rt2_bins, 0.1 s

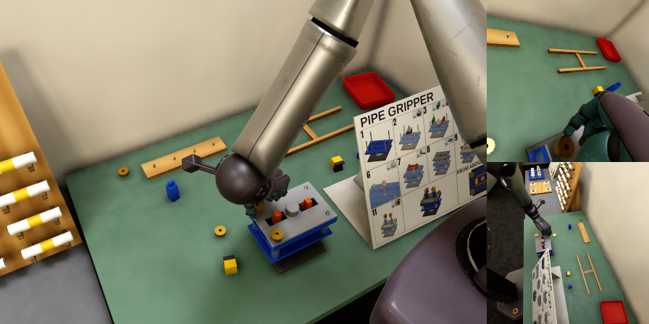R 450 86 128, 0 0 -100, 48 -88 0, 17, tips 15 24 124, 15 70 125, 6 44 72, -10 41 65, -22 39 59. Camera 64 433 807, 53 -43 -73, -63 -78 0

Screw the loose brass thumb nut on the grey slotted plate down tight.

0 128 128 128 128 129 170 209 128 128 128 128 128 128 128 128 128 128 128 128 128 128 128
